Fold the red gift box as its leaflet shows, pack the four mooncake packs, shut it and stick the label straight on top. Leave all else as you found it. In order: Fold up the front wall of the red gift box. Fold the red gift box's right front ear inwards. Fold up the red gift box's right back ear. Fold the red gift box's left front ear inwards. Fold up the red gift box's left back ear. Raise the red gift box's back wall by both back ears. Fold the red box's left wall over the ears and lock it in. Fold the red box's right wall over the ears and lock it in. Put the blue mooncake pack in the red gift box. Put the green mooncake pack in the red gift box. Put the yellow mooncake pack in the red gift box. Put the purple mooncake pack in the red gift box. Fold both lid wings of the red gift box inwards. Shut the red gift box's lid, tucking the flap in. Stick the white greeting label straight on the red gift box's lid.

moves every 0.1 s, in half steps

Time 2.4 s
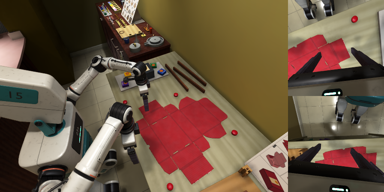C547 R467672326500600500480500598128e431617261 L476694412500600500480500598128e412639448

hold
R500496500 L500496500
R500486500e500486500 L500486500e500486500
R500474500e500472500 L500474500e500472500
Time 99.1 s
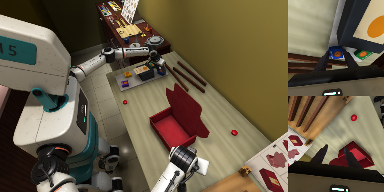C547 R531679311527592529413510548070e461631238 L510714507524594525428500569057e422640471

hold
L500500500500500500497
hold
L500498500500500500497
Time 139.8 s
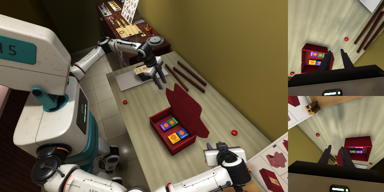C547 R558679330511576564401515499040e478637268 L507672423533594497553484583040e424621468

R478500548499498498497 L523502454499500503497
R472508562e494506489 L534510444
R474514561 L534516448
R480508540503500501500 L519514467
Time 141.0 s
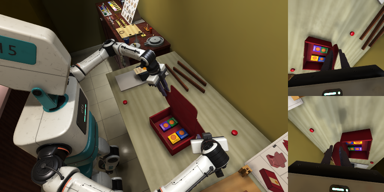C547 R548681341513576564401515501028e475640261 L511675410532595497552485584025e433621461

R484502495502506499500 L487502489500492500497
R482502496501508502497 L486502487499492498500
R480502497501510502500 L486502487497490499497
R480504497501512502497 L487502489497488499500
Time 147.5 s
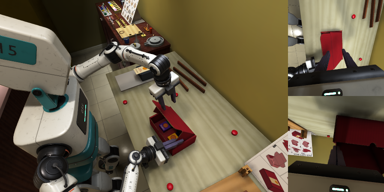C547 R525693344584529545453499588002e454664240 L511656372514599509582483555052e449604418

hold
L494510497500502500500
R501500497 L485520492502504499500
L476530488502504499500
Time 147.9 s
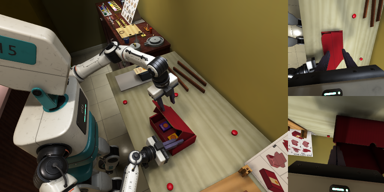C547 R525693344584529545453499588002e454664240 L509658372515598509583482553052e449605420

L472534485500502500500
R502500499 L476544488
L482552492e502516512
L492554498e505518509
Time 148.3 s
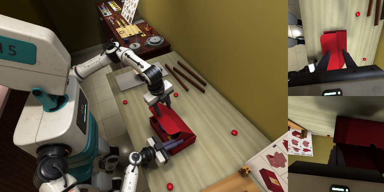C547 R525693344584528546453499588002e454665240 L505666369516598509583482553052e449607423

L501554502e506522506
L512550510
L521548514500500500489
L526538515504504498500
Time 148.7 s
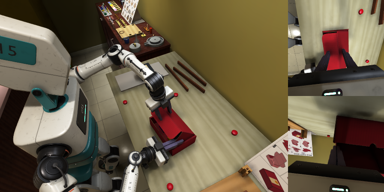C547 R525693344584528546453499588002e454665240 L507675370516598508583482553052e450612424

L525530514508506494478
L522520511513504482500
R500498500501500502512 L513520507515502476500
L510516506509500484500
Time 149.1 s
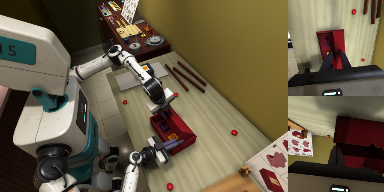C547 R525693343584529545453499588002e454665240 L510678372528595515582468548030e450612424

hold
R498500501500500500500
R495504498
R472498485
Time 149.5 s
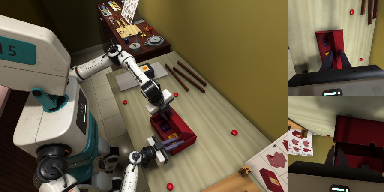C547 R524693344584529545453499588014e454665240 L511679372530594516581466547030e450612424

R449490468499500503500 L502508504501500497500
R449486450496500509500 L496518500509498486500
R465488442491500516500 L488528495516498475500
R497492438485500524500 L486534494518498470500e502490478
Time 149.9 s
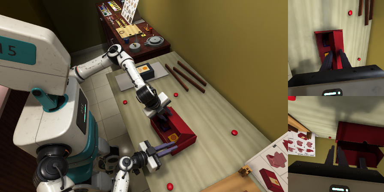C547 R515690334582535544453499588014e447657230 L509681371539589522577455545031e450611424

R524494439482500530500 L486536494518500470500e503490471
R544490438481500533500 L486536496518500470500
R555484437483498532500 L488536495518498470500
R562478438483498532500 L489536497516498471500
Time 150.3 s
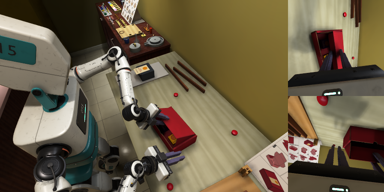C547 R521688322573556539453500588014e445644225 L506687370556576532566435539031e451610416

R560478443484496529500 L491534496515500472500
R535486468492496518500 L495522498509500484500
R510496490
L500502500500500500500
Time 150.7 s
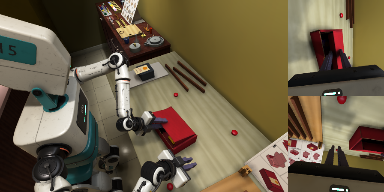C547 R531684312562570535451500587014e447640226 L505692369568563538554422532031e452613409

hold
hold
hold
hold
L496506497493500513521
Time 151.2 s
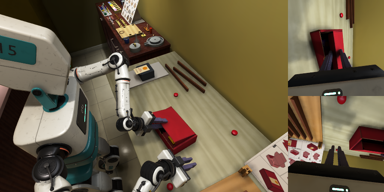C547 R531684312562570535451500587014e447640226 L505692369568563538554422532031e452613409

L493508495485500526500
L489506492481500533500
L488506490481500533500
L488506490480496531500e498506530
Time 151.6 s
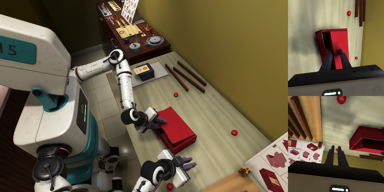C547 R531684312562570535451500587014e447640226 L503693368553580530569439540031e452613417

L490506490479492529500e498506526
L494506492478494527500
L494508494479496529500
L493512495480498531500
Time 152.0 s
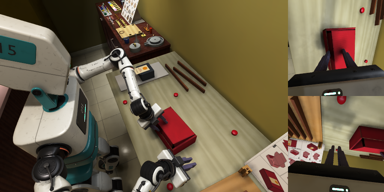C547 R531684312562570535451500587014e447640226 L501694366536591520576459550052e452616422

L494512497483500532500
L495514498483500532500
L496514497483500532500
L497516499483500532500
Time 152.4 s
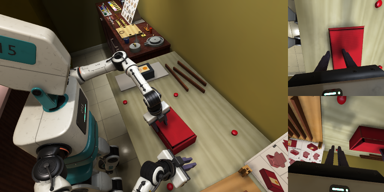C547 R531684312562570535451500587014e447640226 L500696365513599507583486554052e453622424

L497518499484500529500
L498520501489500517500
L500520500
hold
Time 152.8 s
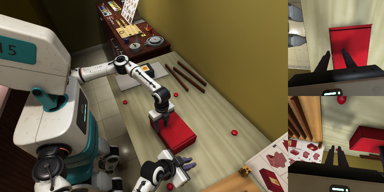C547 R531684312562570535451500587014e447640226 L500699365496600497583505555052e453628424

L500510500
hold
hold
L500494500
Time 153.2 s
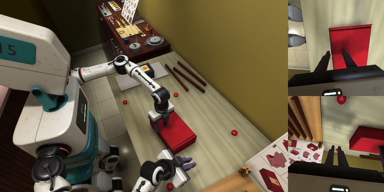C547 R531684312562570535451500587014e447640226 L500699365496600497583504555052e453627424

L498476505e500482500
L493450522502502499500e491466521
L483436545505502493500e481456546
L474452570507502487500e471464574
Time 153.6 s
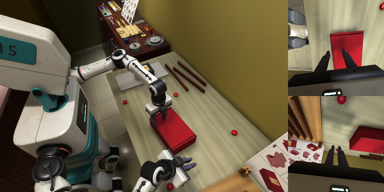C547 R531684312562570535451500587014e447640226 L497689372500600500584500554052e451621429

L469480591509504486500e463476588
L468494598509504486500e454484592
L467498599508504485500e447490592
L466498597508504485500e441492586
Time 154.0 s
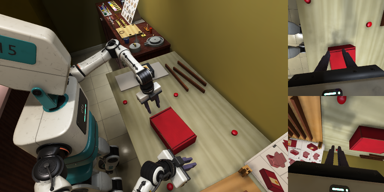C547 R531684312562570535451500587014e447640226 L490687393512599505585487551052e441617449

L464498598509504486500e436494579
L466498597510504485500
L466498597510502485500
L466496597510502485500
